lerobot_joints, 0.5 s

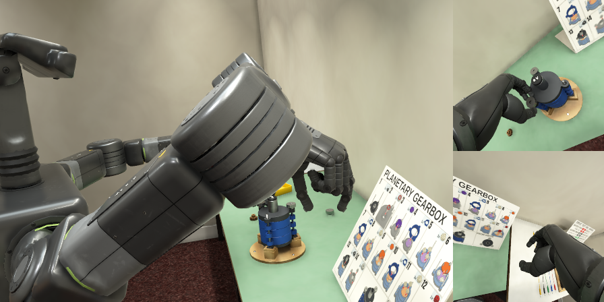R joints 143 45 -112 116 -88 102 -74, 415 -239 353, 0 0 -100, 70 -71 0, 21, tips 15 22 124, 15 72 126, 6 44 74, -10 40 66, -22 39 59. L joints 87 54 -85 74 87 -54 -1, 614 340 139, 0 0 -100, -93 36 0, 22, tips 15 -27 125, 24 -64 126, 6 -64 125, -10 -43 56, -22 -42 51. Torso joints 291. Base. Camera 1 -808 628, 40 88 -24, 89 -44 -12
{"right_j1.pos": 142.9, "right_j2.pos": 44.9, "right_j3.pos": -111.8, "right_j4.pos": 116.0, "right_j5.pos": -88.0, "right_j6.pos": 101.8, "right_j7.pos": -74.1, "right_grip.pos": 22, "right_thumb_x.pos": 14.9, "right_thumb_y.pos": 21.6, "right_thumb_z.pos": 124.5, "right_index_x.pos": 15.3, "right_index_y.pos": 72.4, "right_index_z.pos": 125.6, "right_middle_x.pos": 5.9, "right_middle_y.pos": 43.7, "right_middle_z.pos": 73.7, "right_ring_x.pos": -9.8, "right_ring_y.pos": 40.1, "right_ring_z.pos": 65.7, "right_little_x.pos": -21.7, "right_little_y.pos": 39.4, "right_little_z.pos": 59.3, "left_j1.pos": 87.3, "left_j2.pos": 53.9, "left_j3.pos": -84.5, "left_j4.pos": 74.1, "left_j5.pos": 87.4, "left_j6.pos": -53.8, "left_j7.pos": -1.2, "left_grip.pos": 23, "left_thumb_x.pos": 15.1, "left_thumb_y.pos": -27.3, "left_thumb_z.pos": 124.7, "left_index_x.pos": 24.3, "left_index_y.pos": -64.2, "left_index_z.pos": 125.9, "left_middle_x.pos": 5.8, "left_middle_y.pos": -64.4, "left_middle_z.pos": 125.0, "left_ring_x.pos": -10.0, "left_ring_y.pos": -43.3, "left_ring_z.pos": 55.8, "left_little_x.pos": -21.8, "left_little_y.pos": -41.7, "left_little_z.pos": 51.2, "t1.pos": 291.4, "forward.pos": 0.0, "left.pos": 0.0, "turn_left.pos": 0.0}

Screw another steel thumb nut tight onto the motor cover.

{"right_j1.pos": 142.8, "right_j2.pos": 44.9, "right_j3.pos": -111.9, "right_j4.pos": 116.0, "right_j5.pos": -88.1, "right_j6.pos": 101.7, "right_j7.pos": -74.1, "right_grip.pos": 22, "right_thumb_x.pos": 15.0, "right_thumb_y.pos": 21.4, "right_thumb_z.pos": 124.5, "right_index_x.pos": 15.1, "right_index_y.pos": 71.4, "right_index_z.pos": 125.6, "right_middle_x.pos": 5.8, "right_middle_y.pos": 43.9, "right_middle_z.pos": 74.0, "right_ring_x.pos": -9.9, "right_ring_y.pos": 40.1, "right_ring_z.pos": 65.7, "right_little_x.pos": -21.4, "right_little_y.pos": 38.7, "right_little_z.pos": 58.6, "left_j1.pos": 90.4, "left_j2.pos": 48.0, "left_j3.pos": -89.7, "left_j4.pos": 82.0, "left_j5.pos": 54.7, "left_j6.pos": -74.4, "left_j7.pos": 70.4, "left_grip.pos": 29, "left_thumb_x.pos": 16.1, "left_thumb_y.pos": -24.8, "left_thumb_z.pos": 124.7, "left_index_x.pos": 24.3, "left_index_y.pos": -67.8, "left_index_z.pos": 125.9, "left_middle_x.pos": 5.8, "left_middle_y.pos": -67.0, "left_middle_z.pos": 125.0, "left_ring_x.pos": -10.0, "left_ring_y.pos": -41.8, "left_ring_z.pos": 58.3, "left_little_x.pos": -21.3, "left_little_y.pos": -40.7, "left_little_z.pos": 53.2, "t1.pos": 291.9, "forward.pos": 0.0, "left.pos": 0.0, "turn_left.pos": 0.0}
